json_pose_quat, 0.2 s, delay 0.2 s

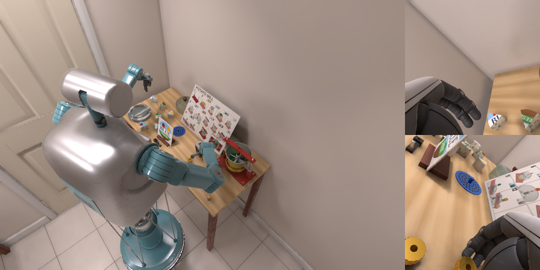R 477 -123 29, 2 3 -100, 70 71 3, 21, tips 16 30 123, 24 67 125, 6 65 125. L 616 371 271, 0 3 -100, -90 -44 -1, 41, tips 15 -19 125, 24 -75 125, 7 -75 126. Base. Camera -264 -586 1211, 57 34 -75, 52 -86 0
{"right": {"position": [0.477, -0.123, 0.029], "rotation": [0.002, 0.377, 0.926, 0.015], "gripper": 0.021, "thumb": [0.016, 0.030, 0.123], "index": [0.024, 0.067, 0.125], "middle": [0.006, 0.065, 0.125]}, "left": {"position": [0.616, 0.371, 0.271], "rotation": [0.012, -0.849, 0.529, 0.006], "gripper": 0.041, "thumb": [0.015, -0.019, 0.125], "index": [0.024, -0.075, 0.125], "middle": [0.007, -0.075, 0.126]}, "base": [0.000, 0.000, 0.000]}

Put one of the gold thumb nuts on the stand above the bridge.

{"right": {"position": [0.443, -0.146, 0.098], "rotation": [0.004, 0.370, 0.929, 0.014], "gripper": 0.006, "thumb": [0.017, 0.046, 0.118], "index": [0.023, 0.058, 0.123], "middle": [0.006, 0.059, 0.122]}, "left": {"position": [0.616, 0.371, 0.272], "index": [0.023, -0.074, 0.125]}}
